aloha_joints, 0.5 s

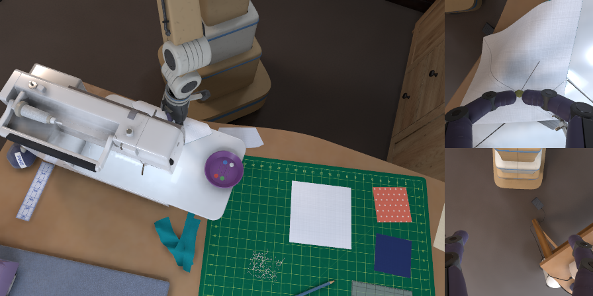R joints 135 -11 -99 92 -69 43 107, 284 16 366, 0 0 -100, 0 100 0, 126, tips 0 -74 146, 0 74 147. L joints 99 11 129 84 51 2 81, 400 517 96, 18 0 -98, 5 100 1, 6, tips 0 12 130, 0 -11 131. Torso joints 636. Camera 483 890 1001, -19 -26 -95, -90 43 6
[1.736, 0.191, 2.258, 1.475, 0.885, 0.042, 1.407, 0.05, 0.000, 0.012, 0.130, 0.000, -0.011, 0.131, 2.361, -0.187, -1.725, 1.604, -1.203, 0.757, 1.874, 1.00, 0.000, -0.074, 0.146, 0.000, 0.074, 0.147, 0.636]

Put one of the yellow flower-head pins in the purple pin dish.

[1.765, 0.279, 2.198, 1.491, 0.950, 0.040, 1.310, 0.02, 0.000, 0.011, 0.130, 0.000, -0.009, 0.130, 2.362, -0.188, -1.725, 1.603, -1.203, 0.758, 1.875, 1.00, 0.000, -0.074, 0.146, 0.000, 0.074, 0.147, 0.636]
